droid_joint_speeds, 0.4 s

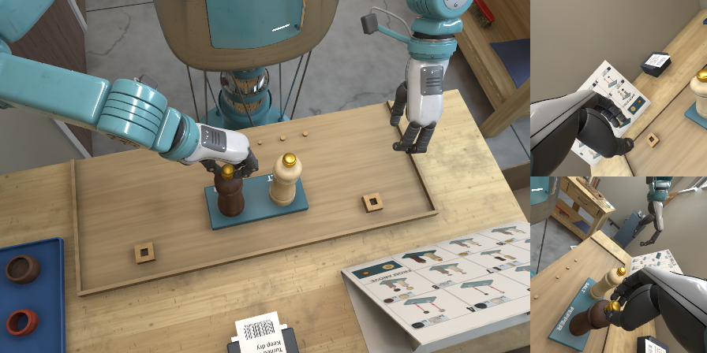R joints 84 50 -79 108 99 -61 -26, 447 -128 211, 0 0 -100, 18 98 0, 17, tips 15 31 124, 23 63 125, 5 64 125. L joints 119 49 -113 128 62 -67 81, 462 169 248, 0 0 -100, -99 11 0, 31, tips 15 -24 124, 24 -70 125, 7 -70 125. Torso joints 343. Base. Camera 735 -155 819, -39 13 -91, 24 97 4

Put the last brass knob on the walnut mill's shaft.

[0.01, 0.11, -0.08, 0.28, -0.52, 0.18, 0.91, 0.97, 0.000, 0.000, 0.000, 0.000, 0.000, 0.000, 0.000, 0.000, 0.000, 0.00, 0.00, 0.00, 0.00, 0.00, 0.00, 0.00, 0.67, 0.000, 0.000, 0.000, 0.000, 0.000, 0.000, 0.000, 0.000, 0.000, 0.000, 0.000, 0.000, 0.000]
